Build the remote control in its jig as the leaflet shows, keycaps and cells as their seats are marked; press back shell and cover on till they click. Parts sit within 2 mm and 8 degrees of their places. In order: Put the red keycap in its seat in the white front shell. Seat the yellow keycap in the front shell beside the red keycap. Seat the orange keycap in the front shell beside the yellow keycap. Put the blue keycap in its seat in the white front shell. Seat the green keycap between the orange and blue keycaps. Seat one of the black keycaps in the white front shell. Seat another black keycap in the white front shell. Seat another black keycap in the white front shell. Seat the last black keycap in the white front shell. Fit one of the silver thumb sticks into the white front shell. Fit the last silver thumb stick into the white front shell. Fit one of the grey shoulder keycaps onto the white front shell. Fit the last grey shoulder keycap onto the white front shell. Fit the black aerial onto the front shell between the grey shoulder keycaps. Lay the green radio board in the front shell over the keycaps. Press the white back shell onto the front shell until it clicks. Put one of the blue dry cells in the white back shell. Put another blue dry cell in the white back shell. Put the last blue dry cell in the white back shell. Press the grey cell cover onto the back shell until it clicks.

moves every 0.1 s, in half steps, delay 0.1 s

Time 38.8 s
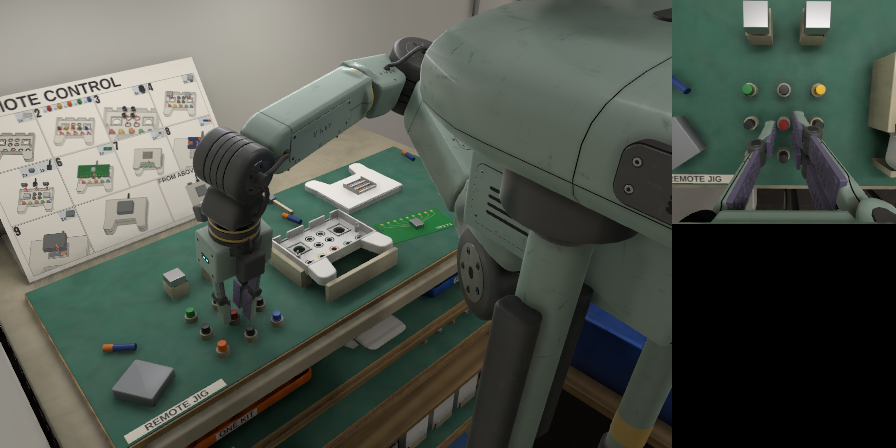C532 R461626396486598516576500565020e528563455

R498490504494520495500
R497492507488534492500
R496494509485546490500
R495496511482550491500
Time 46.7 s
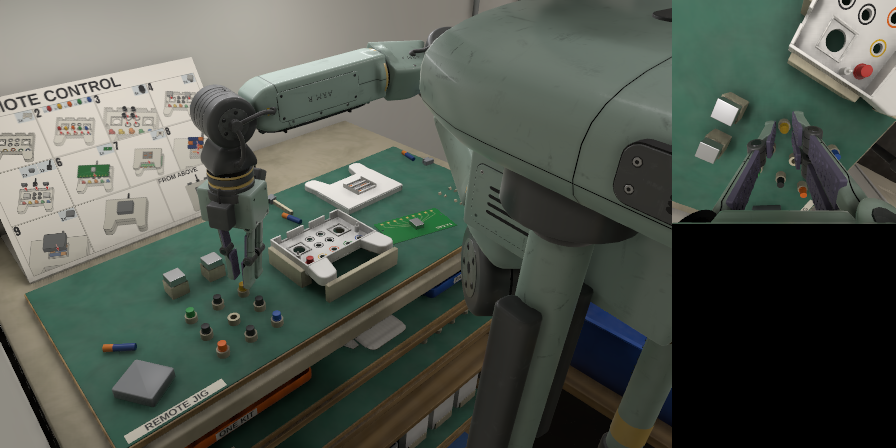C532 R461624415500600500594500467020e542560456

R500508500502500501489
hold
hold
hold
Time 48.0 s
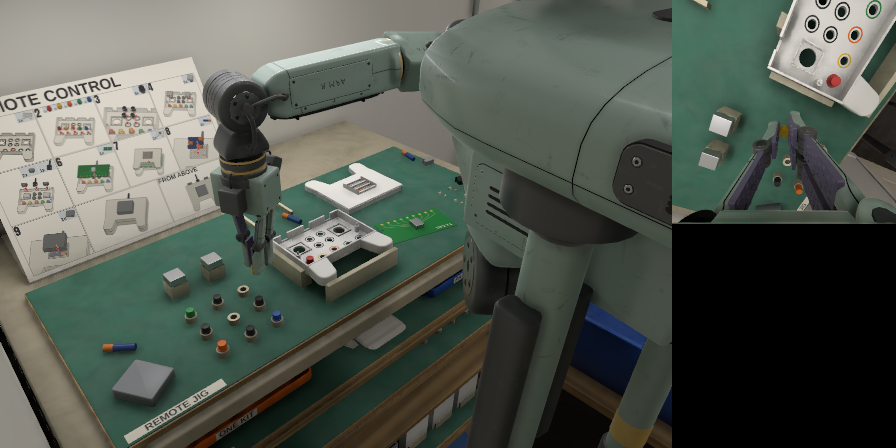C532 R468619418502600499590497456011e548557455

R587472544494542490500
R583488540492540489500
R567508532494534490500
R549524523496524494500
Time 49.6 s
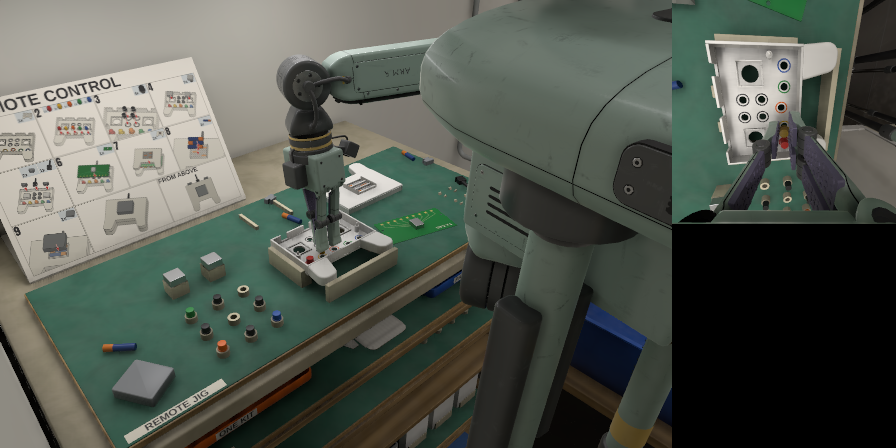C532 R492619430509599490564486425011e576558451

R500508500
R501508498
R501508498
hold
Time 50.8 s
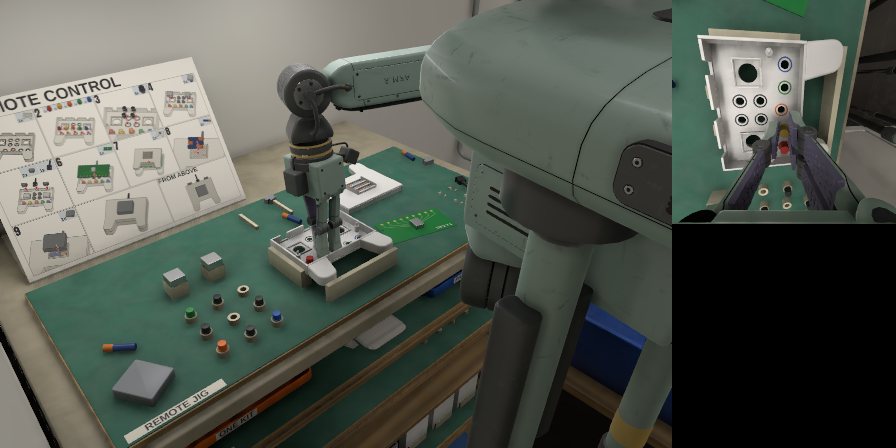C532 R492622430509599490565486425011e575560452

R500484500
R495470496500498500506
R476466471501486503500
R457472442503472504500
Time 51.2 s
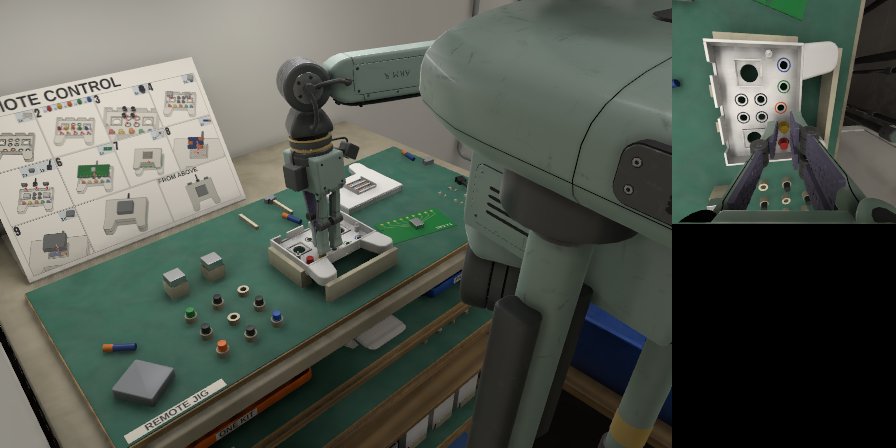C532 R492619429509599490565486426018e575558451

R441488420505460504500e414486516
R433504408505456507500e395500520
R431514404505454509500e380528524
R431518404503454508500e375530515
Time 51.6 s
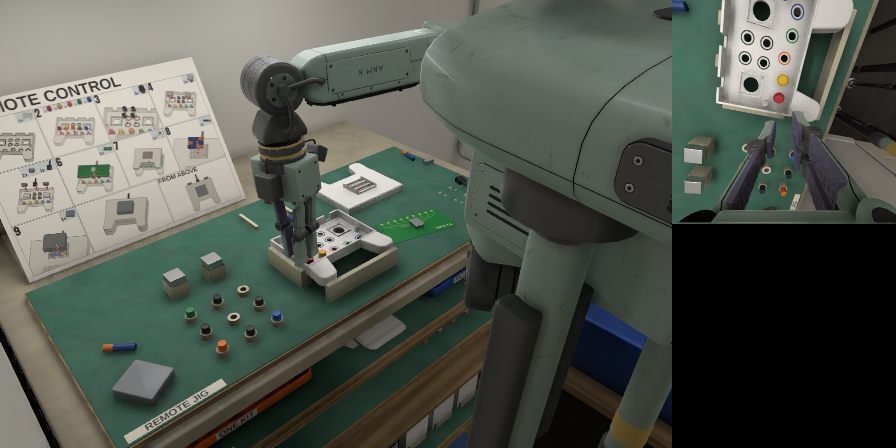C532 R481616414508600495583491444020e558555454

R431518404503454508500e376514500
R434516411503458508500e386502487
R444514422501464507500
R454514438499468506500
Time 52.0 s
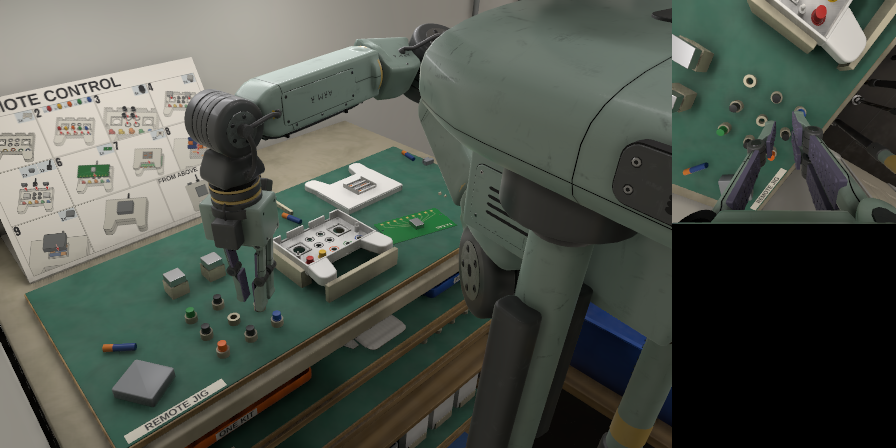C532 R466619394503600500597497475020e532559454

R467512458499478506500
R480510473498486504500
R490506489
hold
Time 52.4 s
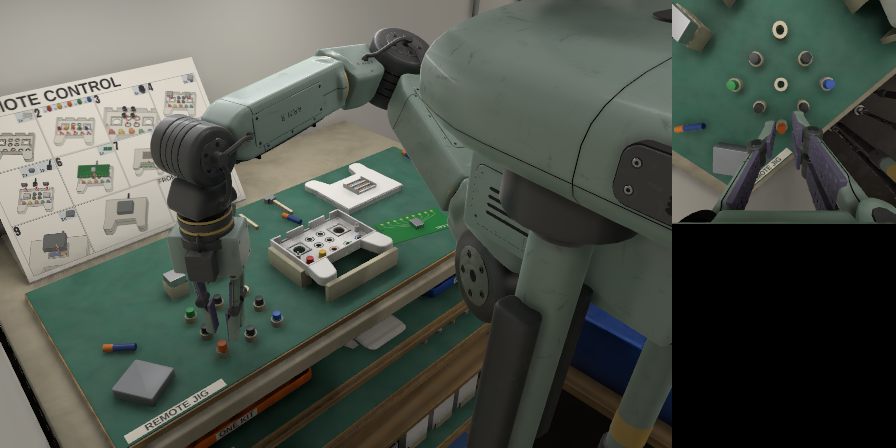C532 R459622383500600500600500492020e519559451

R500500500
hold
hold
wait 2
R498506499
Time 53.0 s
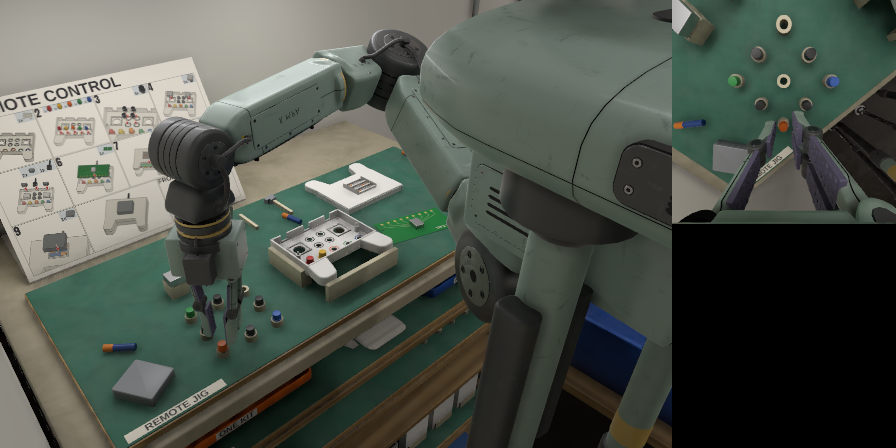C532 R459622383500600500600500493020e519559451

R498512499
R498516499
R500516500
R500514500
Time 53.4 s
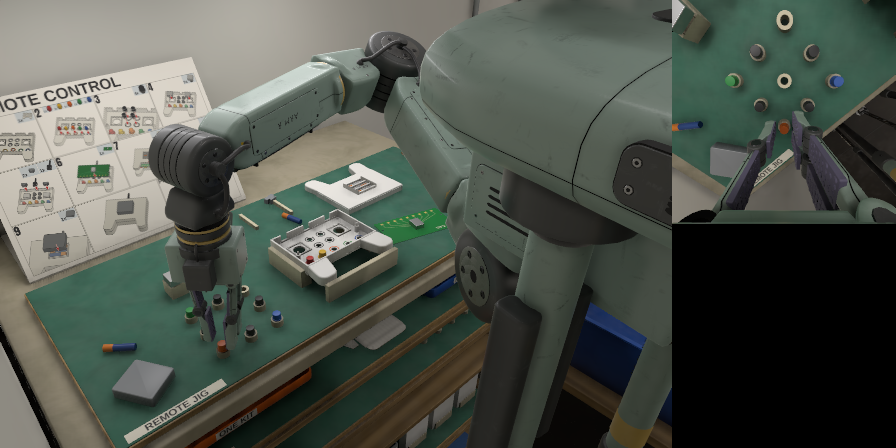C532 R458625383500600500600500492020e518560451

R500508500
hold
hold
R500500500500500500489
hold
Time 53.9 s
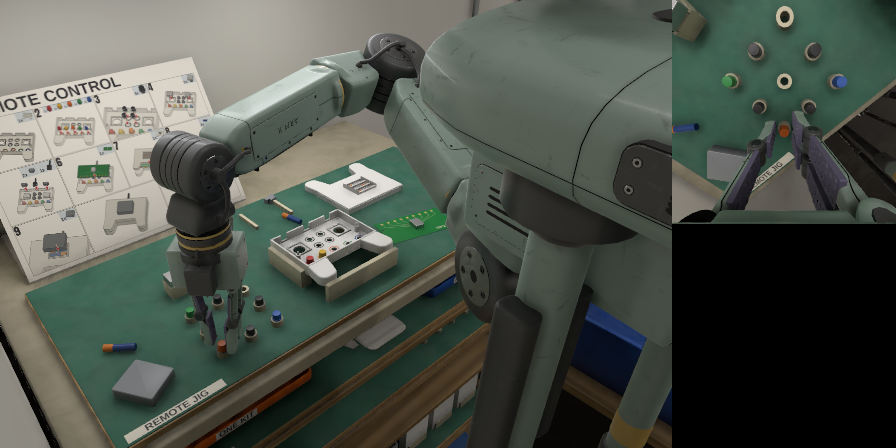C532 R459626383500600500600500492020e518561451

hold
hold
hold
hold
R500492500500500500497
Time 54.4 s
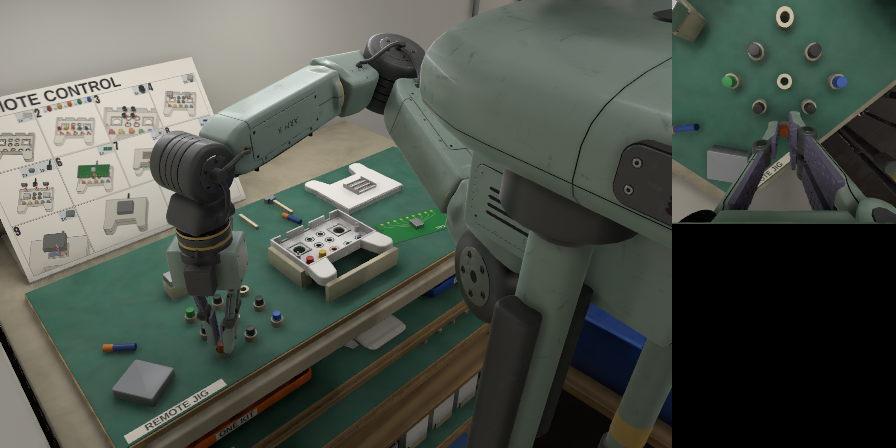C532 R459626383500600500600500492011e518561451

R502478501
R513466515502508501500
R533462542502518501500e559490515
R550466566500528500500
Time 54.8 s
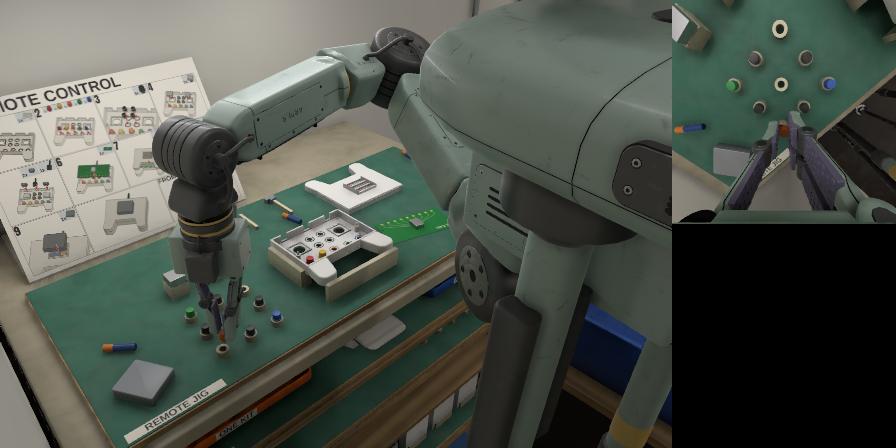C532 R460621385500600501599501489011e520559451

R559476580498534499500
R564482584500536500500
R566482585501538498500e620504509
R567482586501538498500e617510501
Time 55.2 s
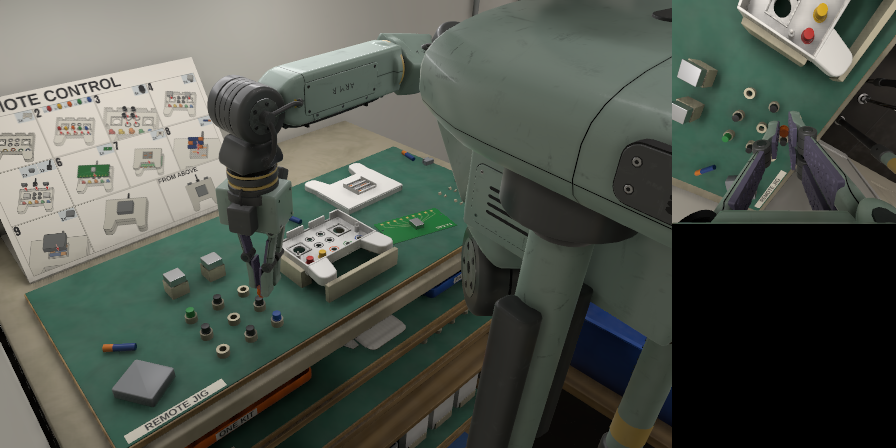C532 R473616402499600500594501465011e543558456

R567484586501538498500e614514495
R566490585501538498500
R565498587501538498500
R560510578501534498500
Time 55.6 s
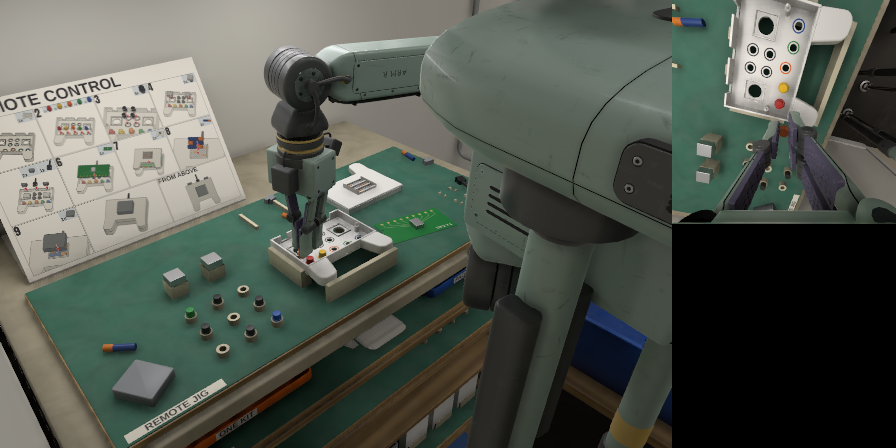C532 R487613421499600500580501440011e568561455

R550522566501528498500
R536528549501520498500
R523526531500514500500e529524494
R511518514e514516498
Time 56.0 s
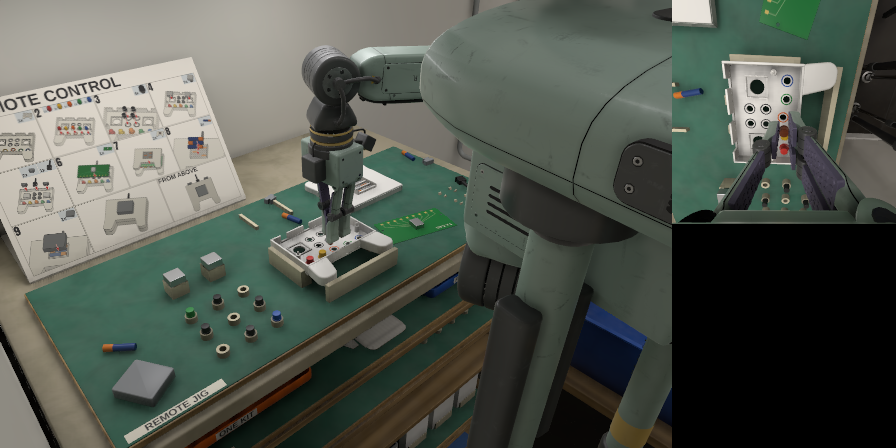C532 R497617433500600500567500426011e584565451

R504508506
hold
R500500500
hold
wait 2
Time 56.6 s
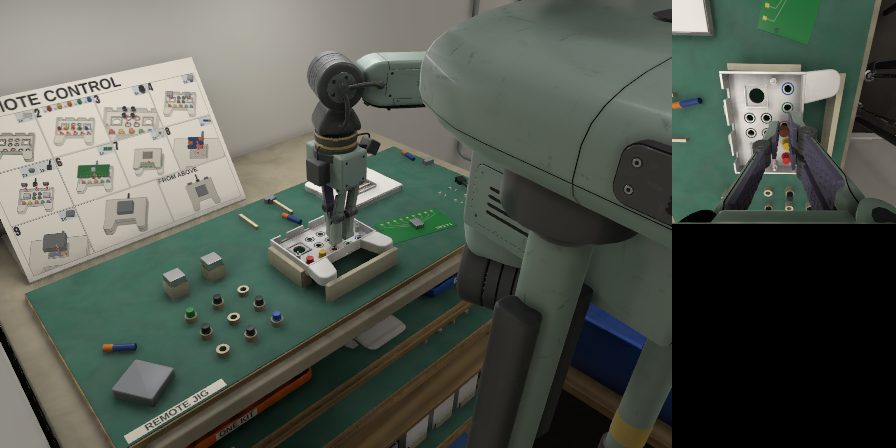C532 R498619434500600500566500425011e586567450

hold
R500506500
R499510497500502500500
R499510497
R500506500
R500506500
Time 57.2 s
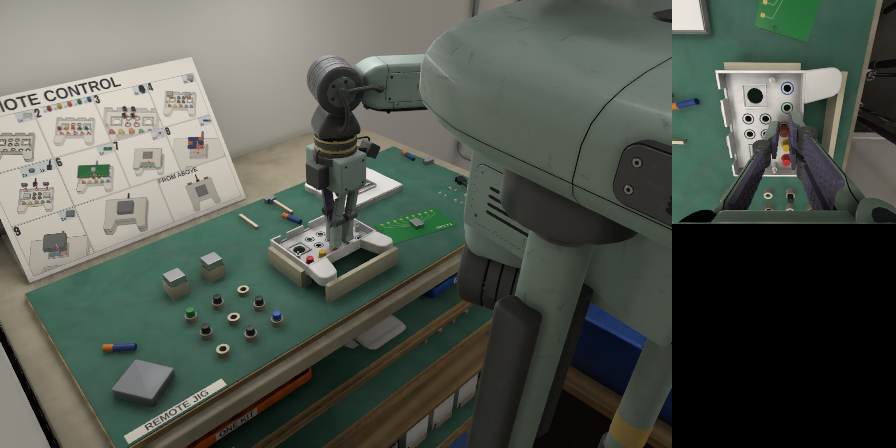C532 R497620434500600500565500424011e586567451

R500508500
R500506500
hold
hold
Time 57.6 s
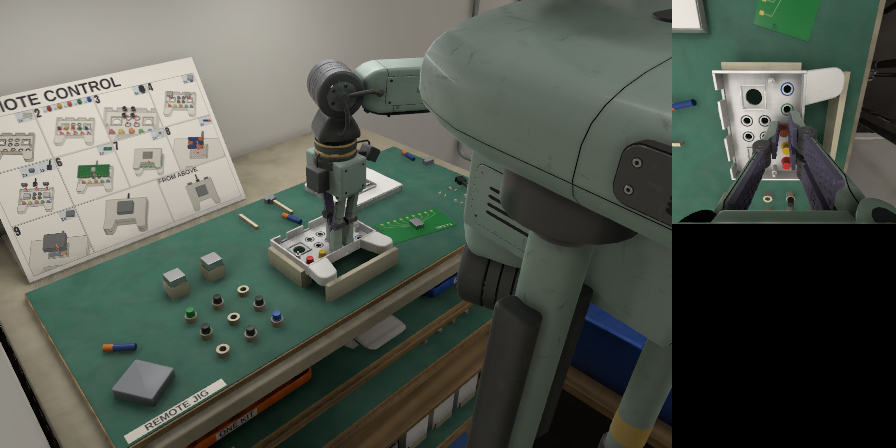C532 R497622434500600500565500424011e586568451

R500500500500500500503
hold
R500492500
R498476499
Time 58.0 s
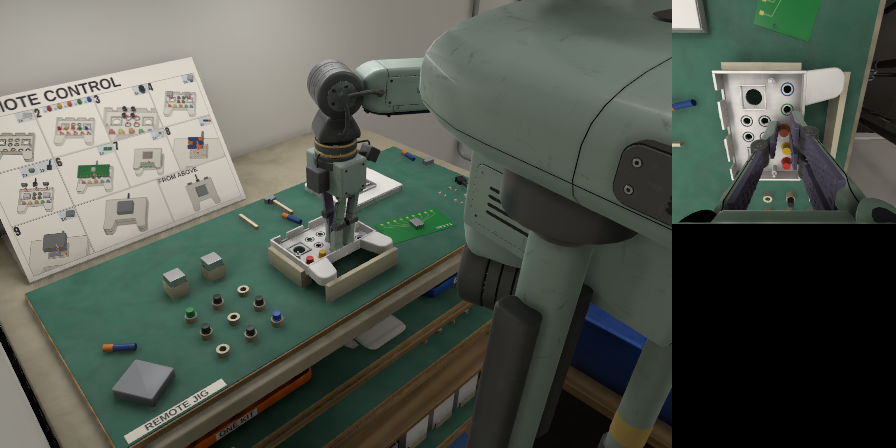C532 R497622434500600500565500424014e586568451

R489470481500488500506
R472474449500470500500
R456484421501456498500e425486526
R446494405501446498500e403488531
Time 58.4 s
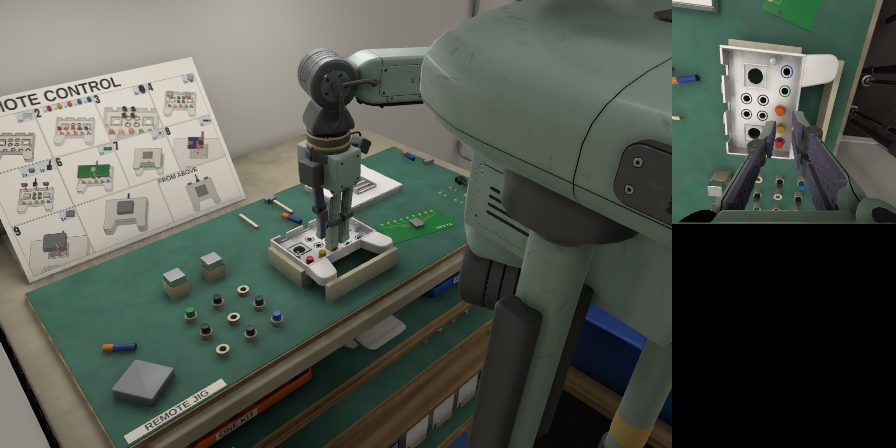C532 R493616427500600500576501434020e582565452

R442502399500444500500e391490528
R443510397497442501500e381494521
R450518409497448501500e389502513
R457524424499456502500
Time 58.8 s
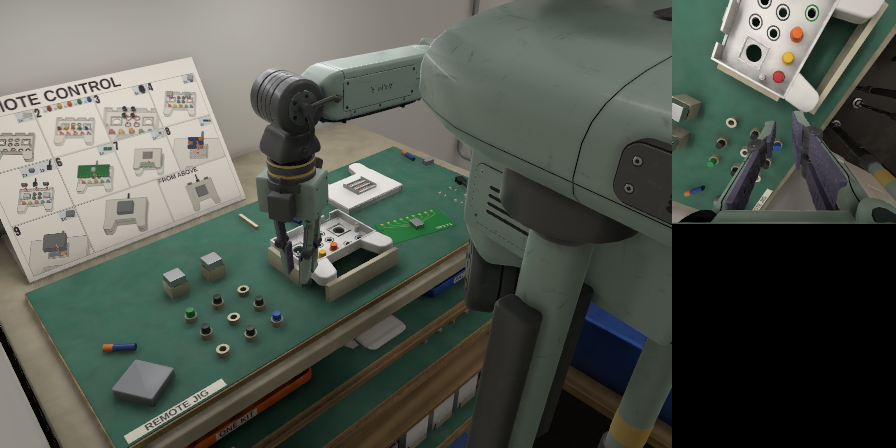C532 R482617406500600500595500470020e559562457

R466526441500468500500
R478520463499480502500
R489512481497488501500
hold
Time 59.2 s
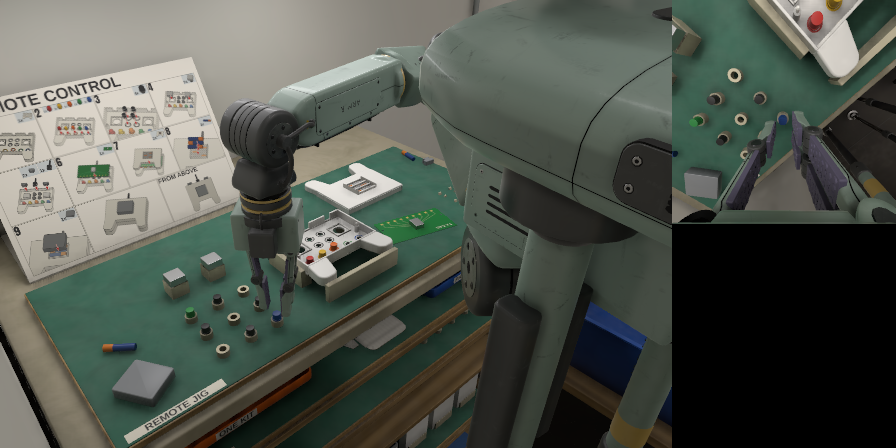C532 R476622395500600501600500491020e542562457

hold
R500500500
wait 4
R500506500
R498514499
